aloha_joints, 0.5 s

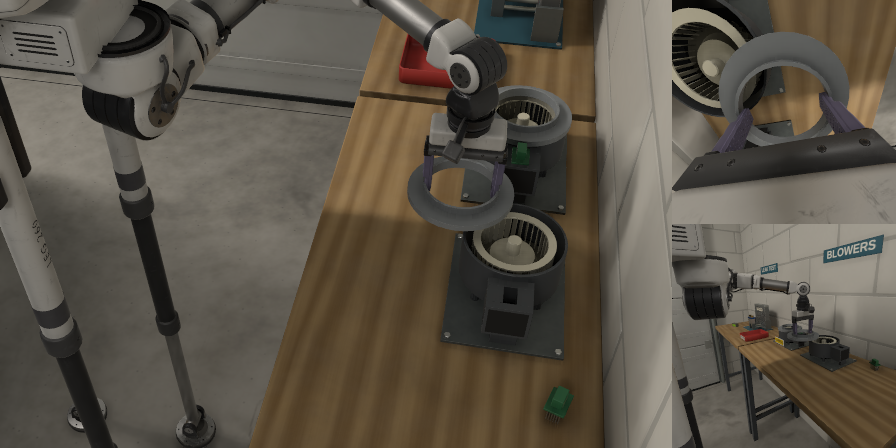R joints -71 102 97 109 81 80 51, 693 145 141, 0 1 -100, -100 -5 0, 93. Torso joints 673. Base. Camera 717 -874 1035, -16 70 -70, 98 21 -1
[-1.247, 1.776, 1.689, 1.902, 1.418, 1.402, 0.892, 0.84, 0.673, 0.000, 0.000, 0.000]

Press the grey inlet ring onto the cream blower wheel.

[-0.955, 1.748, 1.708, 1.619, 1.407, 1.431, 0.881, 0.94, 0.673, 0.000, 0.000, 0.000]
